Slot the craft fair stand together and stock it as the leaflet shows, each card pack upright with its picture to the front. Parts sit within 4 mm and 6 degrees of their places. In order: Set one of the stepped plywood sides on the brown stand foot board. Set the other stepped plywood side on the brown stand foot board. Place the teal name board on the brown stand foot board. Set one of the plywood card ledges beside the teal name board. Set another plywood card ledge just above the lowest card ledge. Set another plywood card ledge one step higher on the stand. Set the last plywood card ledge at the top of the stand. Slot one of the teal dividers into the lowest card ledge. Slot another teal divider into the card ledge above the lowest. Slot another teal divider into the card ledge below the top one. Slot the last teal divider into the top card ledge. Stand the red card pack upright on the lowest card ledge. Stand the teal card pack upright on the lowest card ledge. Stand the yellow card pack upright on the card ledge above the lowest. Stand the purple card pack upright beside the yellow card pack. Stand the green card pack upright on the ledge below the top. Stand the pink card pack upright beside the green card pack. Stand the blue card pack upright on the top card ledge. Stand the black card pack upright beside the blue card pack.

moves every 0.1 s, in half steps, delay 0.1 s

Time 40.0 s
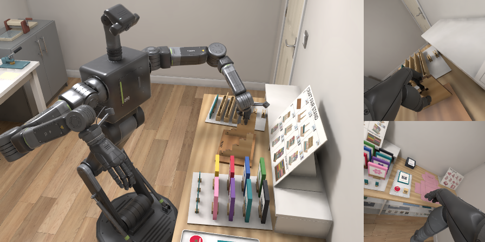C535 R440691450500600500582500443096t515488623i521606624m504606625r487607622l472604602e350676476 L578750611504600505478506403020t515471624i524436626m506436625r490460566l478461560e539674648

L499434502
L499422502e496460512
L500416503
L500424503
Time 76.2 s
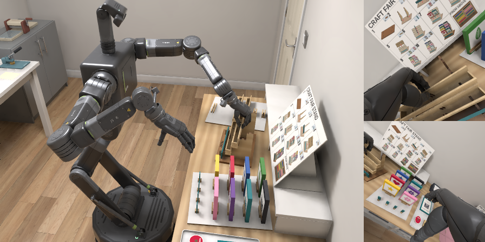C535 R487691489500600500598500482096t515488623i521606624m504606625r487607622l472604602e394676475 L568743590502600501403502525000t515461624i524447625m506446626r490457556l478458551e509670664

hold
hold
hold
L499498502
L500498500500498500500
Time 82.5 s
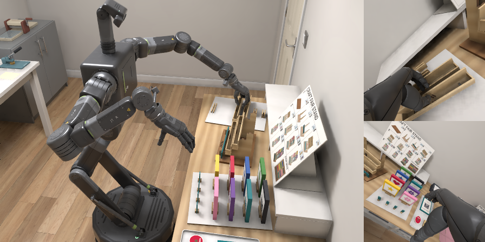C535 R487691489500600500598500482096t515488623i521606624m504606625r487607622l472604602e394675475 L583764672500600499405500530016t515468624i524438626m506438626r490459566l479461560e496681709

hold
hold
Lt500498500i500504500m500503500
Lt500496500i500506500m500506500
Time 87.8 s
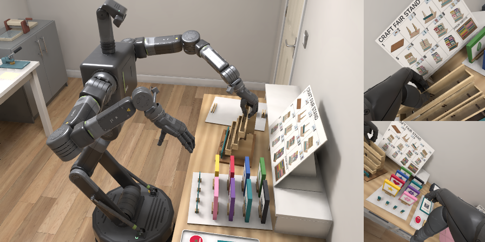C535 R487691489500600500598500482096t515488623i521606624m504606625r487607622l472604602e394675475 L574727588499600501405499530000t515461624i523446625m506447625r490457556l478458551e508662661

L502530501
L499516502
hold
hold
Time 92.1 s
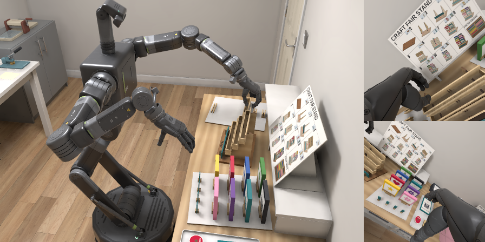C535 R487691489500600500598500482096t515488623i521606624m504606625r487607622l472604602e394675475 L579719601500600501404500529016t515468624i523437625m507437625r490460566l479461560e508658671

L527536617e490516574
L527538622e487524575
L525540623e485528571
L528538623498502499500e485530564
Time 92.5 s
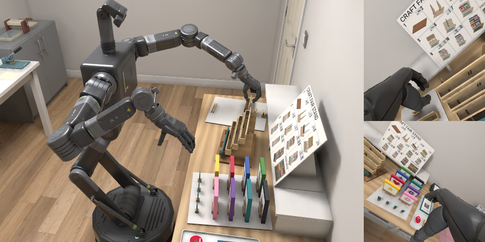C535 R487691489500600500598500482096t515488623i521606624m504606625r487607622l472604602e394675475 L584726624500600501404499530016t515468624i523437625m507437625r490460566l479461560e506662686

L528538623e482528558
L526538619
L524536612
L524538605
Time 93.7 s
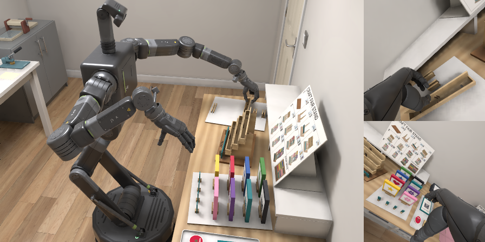C535 R487691489500600500598500482096t515488623i521606624m504606625r487607622l472604602e394675475 L594757670500600501405499530016t515468624i523437625m507437625r490460566l479461560e501684699

hold
hold
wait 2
L498496499
hold
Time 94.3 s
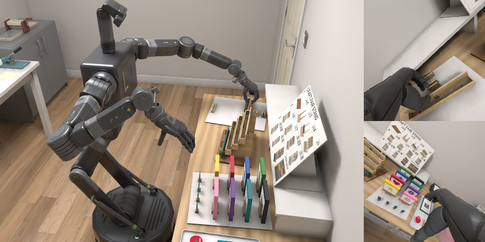C535 R487691489500600500598500482096t515488623i521606624m504606625r487607622l472604602e394675475 L594757670500600501405500530016t515468624i523437625m507437625r490460566l479461560e501684699

hold
hold
L499510502
L499522502497500500500
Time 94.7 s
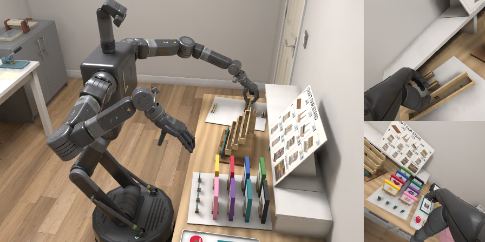C535 R487691489500600500598500482096t515488623i521606624m504606625r487607622l472604602e394675475 L594757670500600501405500530016t515468624i523437625m507437625r490460566l479461560e501684699

L498532503
L499530504
L499528502
L497524500
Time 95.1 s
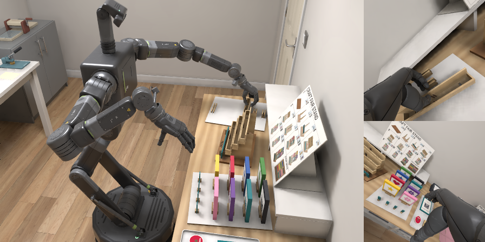C535 R487691489500600500598500482096t515488623i521606624m504606625r487607622l472604602e394675475 L595763670500600500405500530016t515468624i523437625m507437625r490460566l479461560e501688697

L499516502
hold
L499498502
Lt500499500i500501500m500502500
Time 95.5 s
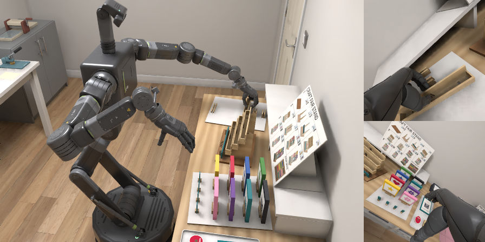C535 R487691489500600500598500482096t515488623i521606624m504606625r487607622l472604602e394675475 L595766670500600500405500530016t515468624i523437625m507437625r490460566l479461560e501690695

Lt500496500i500504500m500505500
hold
Li500504500m500505500
Lt500497500i500504500m500505500
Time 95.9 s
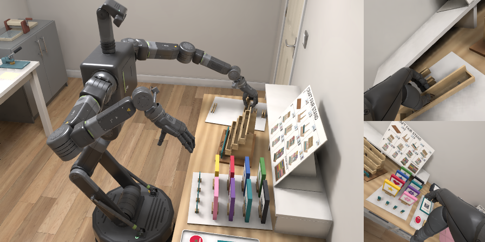C535 R487691489500600500598500482096t515488623i521606624m504606625r487607622l472604602e394675475 L595766670500600500405500530009t515465624i523441625m507442625r490460566l479461560e501690695

Lt500497500i500504500m500505500
Lt500497500i500504500m500505500
Li500504500m500502500
Lt500501500i500504500m500500499
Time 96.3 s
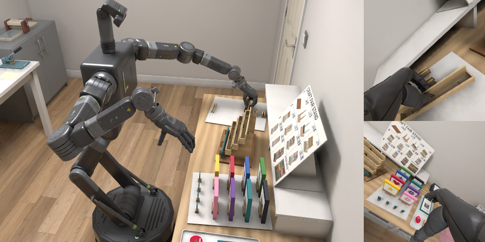C535 R487691489500600500598500482096t515488623i521606624m504606625r487607622l472604602e394675475 L595766670500600500405500530002t515463624i523445625m507446626r490460566l479461560e501690695

Lt500498500i500501500m499503499
Lt500492498i499502499m499505498r500500498l500500498
Lt501487496i499503498m499507498r500500497l500500497
Lt501487495i499505498m499507497l501500497
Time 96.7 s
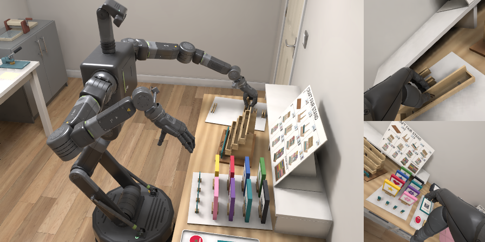C535 R487691489500600500598500482096t515488623i521606624m504606625r487607622l472604602e394675475 L595766670500600500405500530001t515462624i523447625m506447626r490460565l479461559e501690695

Lt501487496i499506498m499508497r500500497l501499497
Lr500500497
Lm500508496l500500498
Lt501487495r500500497l500500498
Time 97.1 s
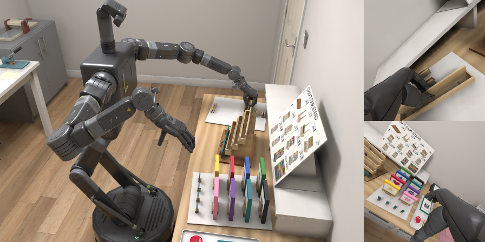C535 R487691489500600500598500482096t515488623i521606624m504606625r487607622l472604602e394675475 L595766670500600500405500530000t515462624i524447625m506448626r490460561l479460555e501690695

hold
Lr500499497l500499498
L499496502
L499480502
L499456502r499499498l500499499
L499424502
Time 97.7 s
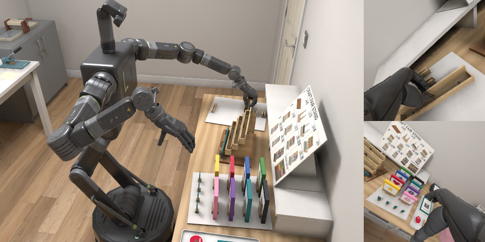C535 R487691489500600500598500482096t515488623i521606624m504606625r487607622l472604602e394675475 L595765670500600500405500531000t515462624i524447625m507448626r490459558l479460552e501690696

L497402500e497436530
L497380500
L497372500m499507497r500498499l500499499
L496378495
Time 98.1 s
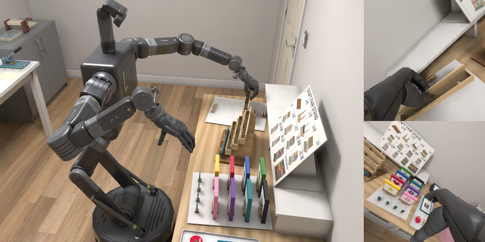C535 R487691489500600500598500482096t515488623i521606624m504606625r487607622l472604602e394675475 L595747670500600500405500530000t515462624i524447625m507448626r490458557l478459552e500678702

L495388486
L491404461e498446496
L487418440500500500500
L482440417
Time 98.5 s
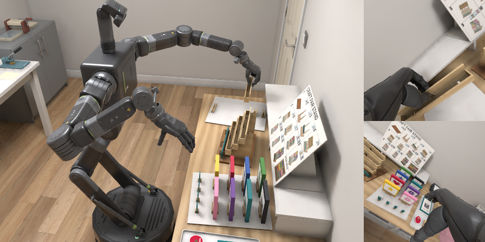C535 R487691489500600500598500482096t515488623i521606624m504606625r487607622l472604602e394675475 L594725667500600500405500530000t515462624i524447625m506448626r490457556l478458551e499668704

L480454406
L479464395500498500500
L477466386500498497500e515466449
L475468379
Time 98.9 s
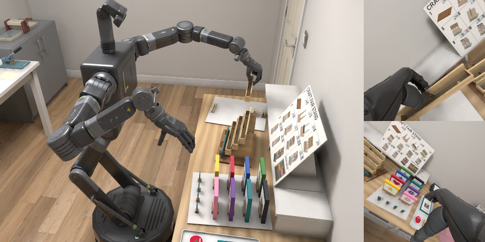C535 R487691489500600500598500482096t515488623i521606624m504606625r487607622l472604602e394675475 L591716649500600500405500530000t515462624i524447625m506448626r490457556l478458551e501661698

L474466381
L472468380
L475466379498500499500e511474421
L477466381498498499500
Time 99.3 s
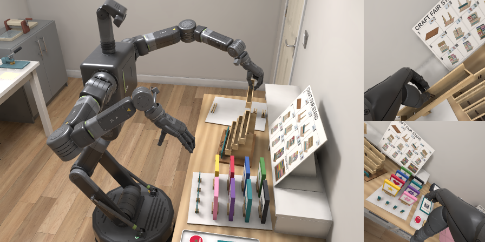C535 R487691489500600500598500482096t515488623i521606624m504606625r487607622l472604602e394675475 L587710624501600500404501529000t515462624i524447625m506448626r490457556l478458551e505656686

L477466386500498497500
L475474392
L478482402
L480508416498500499500
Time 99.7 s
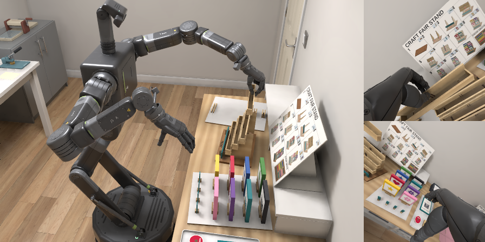C535 R487691488500600500598500482096t515488623i521606624m504606625r487607622l472604602e394675475 L583704601502600500404502528000t515462624i524447625m506448626r490457556l478458551e506652669

L484532434e500514440
L490550463
L497546488
L498534503
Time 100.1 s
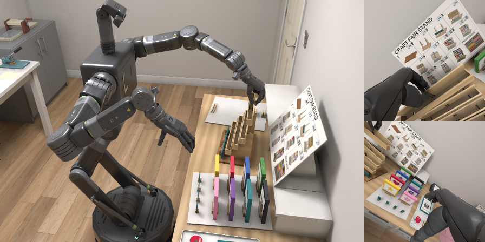C535 R487691488500600500598500482096t515488623i521606624m504606625r487607622l472604602e394675475 L580709586503600499404503528000t515462624i524447625m506448626r490457556l478458551e507654657

hold
hold
hold
hold
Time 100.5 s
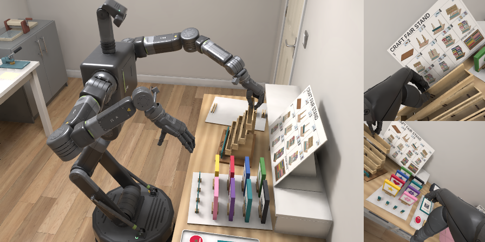C535 R487691489500600500598500482096t515488623i521606624m504606625r487607622l472604602e394675475 L580713586503600499404503528000t515462624i524447625m506448626r490457556l478458551e507657657

hold
hold
L499498504
hold
hold
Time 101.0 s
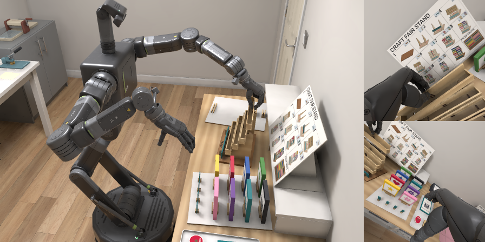C535 R487691489500600500598500482096t515488623i521606624m504606625r487607622l472604602e394675475 L580713586503600499404503528000t515462624i524447625m506448626r490457556l478458551e507657657

L498496503
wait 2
L504508501501504498500
L510518500503506500500
L512528497503506500500
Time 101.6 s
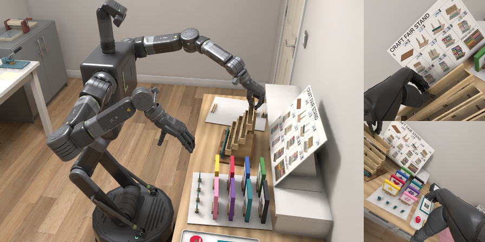C535 R487691489500600500598500482096t515488623i521606624m504606625r487607622l472604602e394675475 L581714586503600500405503530000t515462624i524447625m506448626r490457556l478458551e507657657

L511528498
L507530500
L502528501
L499518502
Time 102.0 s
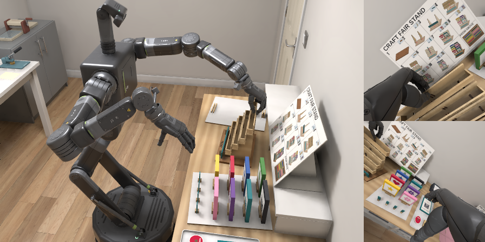C535 R487691489500600500598500482096t515488623i521606624m504606625r487607622l472604602e394675475 L583721586503600501405503532000t515462624i524447625m506448626r490457556l478458551e508662654

hold
hold
hold
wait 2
L499498502
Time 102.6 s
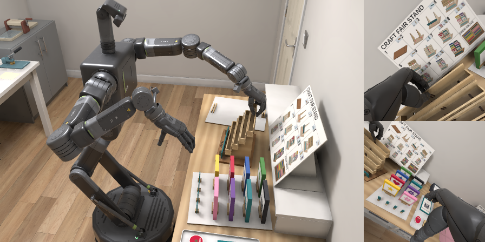C535 R487691489500600500598500482096t515488623i521606624m504606625r487607622l472604602e394675475 L583723585503600501405503532000t515462624i524447625m506448626r490457556l478458551e508664654

hold
hold
L498502503
L498506503
L498508503
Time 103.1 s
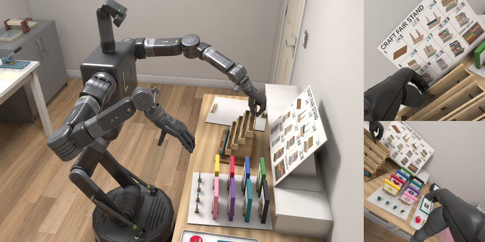C535 R487691489500600500598500482096t515488623i521606624m504606625r487607622l472604602e394675475 L583723585503600500405503532000t515462624i524447625m506448626r490457556l478458551e508664653

L498506503
L498504503
hold
Lt500487495i498506497
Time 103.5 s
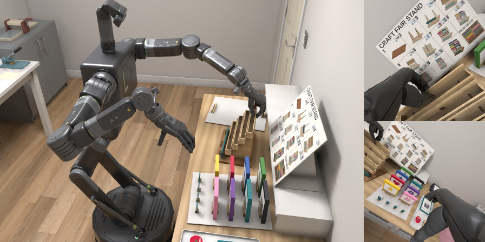C535 R487691489500600500598500482096t515488623i521606624m504606625r487607622l472604602e394675475 L583725585503600500405503532000t515462624i524447625m506448626r490457556l478458551e508665654

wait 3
Lt500491497i500504498m500505497
Lt500497499i500501499m500502499
Lt500501500i500499500m500499500
Lt500501500i499499500m500499500
Lt500502500i500498500m500498500
Lt500502500i500498500m500498500
Lt500506500i500494500m500493500r500501501l500501501
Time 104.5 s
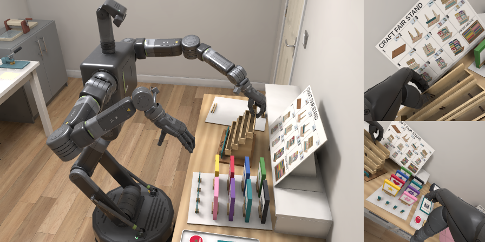C535 R487691489500600500598500482096t515488623i521606624m504606625r487607622l472604602e394675475 L583725585503600501405503532004t515464624i523445625m506446626r490457556l478458551e508665654

Lt500505500m500492499r500501502l501503503
Lt500503500i501495500r500502506l500501503
L499498502i501497501r500501504l501502505
Lr500501506l501501504
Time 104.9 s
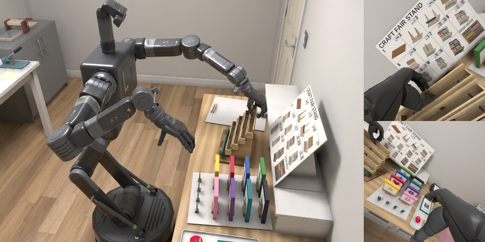C535 R487691489500600500598500482096t515488623i521606624m504606625r487607622l472604602e394675475 L583725585503600501405503532015t515469624i523439625m506438625r490459560l478460554e508665654

Lr500501505l500500502
Lr500502503l500500502
Lr500500502l500500502
Lr500500501l501501503
Ll501500502
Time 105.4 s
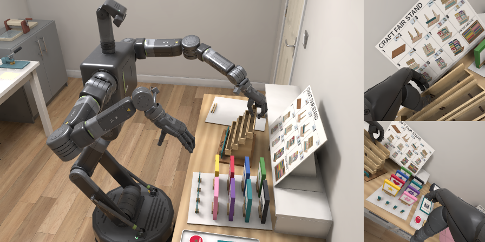C535 R487691489500600500598500482096t515488623i521606624m504606625r487607622l472604602e394675475 L583725585503600501405503532016t515469624i524438626m506437625r490460565l478461558e508665653

L496486505
L495466506
L488448523e500460527
L476442549
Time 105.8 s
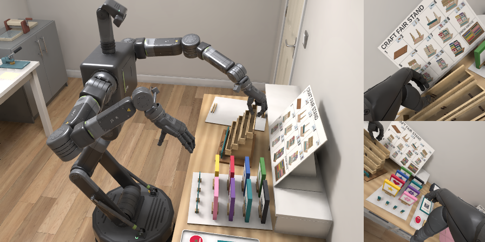C535 R487691489500600500598500482096t515488623i521606624m504606625r487607622l472604602e394675475 L583721586503600500405503532016t515469624i524438626m506437625r490460566l479461560e508664654

L464446575500498500500
L457456588
L453466597499496502500
L450470605500496503500e476464609
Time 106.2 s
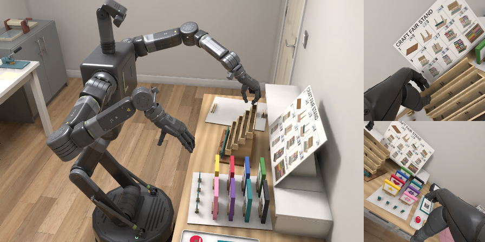C535 R487691489500600500598500482096t515488623i521606624m504606625r487607622l472604602e394675475 L576712600504600500405504531016t515469624i524438626m506437625r490460566l479461560e507654670

L446470609500496503500e467466612
L444468613500496503500e458470613
L443468614500496503500e452480611
L443468614500496503500e445488608
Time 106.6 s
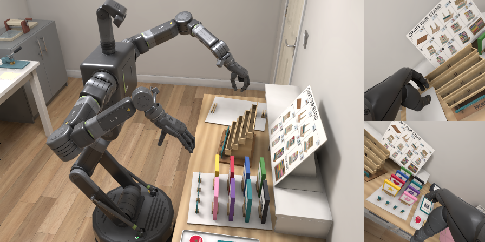C535 R487691489500600500598500482096t515488623i521606624m504606625r487607622l472604602e394675475 L565706621503600500404503528016t515469624i524438626m506437625r490460566l479461560e500647693

L444468615500496503500e439498606
L444470615500496503500e432504602
L444468615500496503500e426508597
L443470614500496503500e421518593
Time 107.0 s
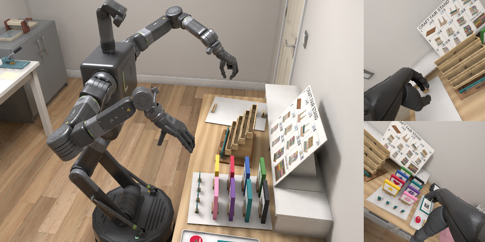C535 R487691489500600500598500482096t515488623i521606624m504606625r487607622l472604602e394675475 L554700643503600500403502525016t515469624i524438626m506437625r490460566l479461560e488646714

L444468615e414524588
L444468615500496503500e412534582
L444470615500496503500
L445470614500496503500
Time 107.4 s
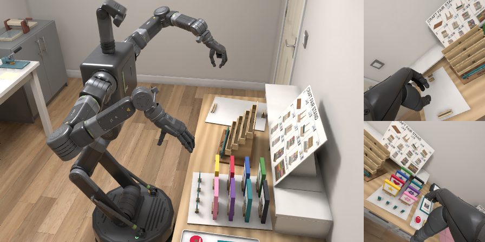C535 R487691489500600500598500482096t515488623i521606624m504606625r487607622l472604602e394675475 L542694665502600500403502522016t515469624i524438626m506437625r490460566l479461560e471651732

L448470611
L450472605500496503500
L452476601
L456480597502496501500
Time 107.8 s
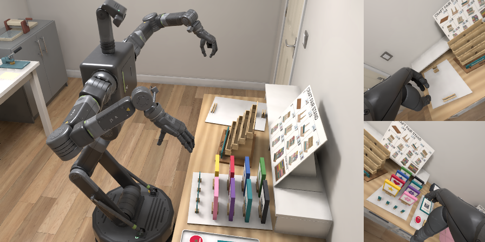C535 R486690489500600500598500482096t515488623i521606624m504606625r487607622l472604602e394675475 L531688686501600499402501520016t515469624i524438626m506437625r490460566l479461560e454662743

L463496580
L476518552
L491528526500500503500
L500518510
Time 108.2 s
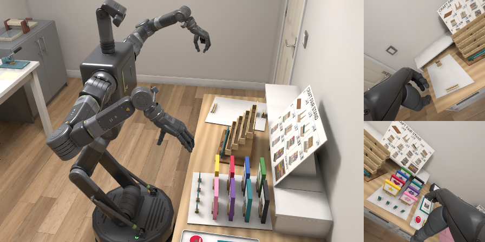C535 R486690489500600500598500482096t515488623i521606624m504606625r487607622l472604602e394675475 L524689700501600500402501519016t515469624i524438626m506437625r490460566l479461560e443673746

hold
hold
L501500498
B500500501
B503505508
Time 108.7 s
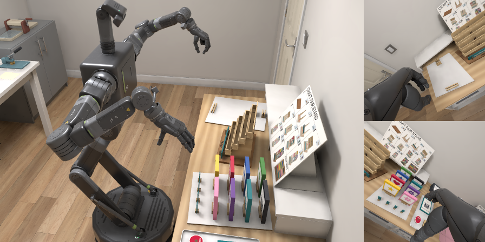C535 R486690489500600500598500482096t515488623i521606624m504606625r487607622l472604602e394675475 L524691700500600500402500519016t515469624i524438626m506437625r490460566l479461560e442674746

B507513520
B512524536
B515533549
B519540561
